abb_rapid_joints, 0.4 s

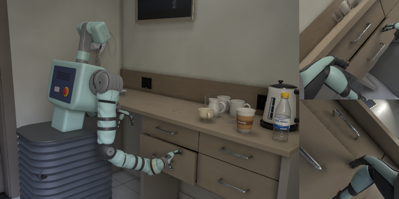R joints -1 6 11 80 -36 31 26, 477 -316 599, 79 3 -62, 62 2 79, 81, tips 13 -11 103, 18 89 104, 4 90 105. L joints 34 17 -55 130 40 -129 104, 368 0 758, 3 -6 -100, -99 15 -4, 81, tips 13 10 103, 18 -89 104, 3 -90 105. Torso joints 163. Base. Camera -674 -1306 1259, 67 71 -20, 73 -69 2
T_ROB_R: MoveAbsJ [-0.6,5.6,11.0,79.7,-35.8,30.6,25.8], vmax, fine, tool0;
T_ROB_R: g_MoveTo 80.6;
T_ROB_R: Set_thumb [12.6,-10.7,103.1];
T_ROB_R: Set_index [17.9,89.3,104.2];
T_ROB_R: Set_middle [3.7,90.0,104.9];
T_ROB_L: MoveAbsJ [33.9,16.7,-54.9,129.9,40.4,-129.3,104.4], vmax, fine, tool0;
T_ROB_L: g_MoveTo 80.6;
T_ROB_L: Set_thumb [12.8,10.4,103.1];
T_ROB_L: Set_index [17.6,-89.5,104.1];
T_ROB_L: Set_middle [3.5,-89.8,105.4];
Set_torso [162.8];
Set_base [0.0,0.0,0.0];

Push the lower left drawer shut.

T_ROB_R: MoveAbsJ [-0.1,5.8,11.0,79.1,-35.8,30.4,25.9], vmax, fine, tool0;
T_ROB_R: Set_thumb [12.7,-10.7,102.8];
T_ROB_R: Set_index [17.8,89.2,104.2];
T_ROB_R: Set_middle [3.3,93.5,104.6];
T_ROB_L: MoveAbsJ [33.9,16.7,-54.9,129.8,40.4,-129.3,104.4], vmax, fine, tool0;
T_ROB_L: Set_thumb [12.9,11.1,102.8];
T_ROB_L: Set_index [17.5,-89.5,104.3];
T_ROB_L: Set_middle [3.6,-90.0,105.4];
Set_base [0.1,-0.1,0.0];
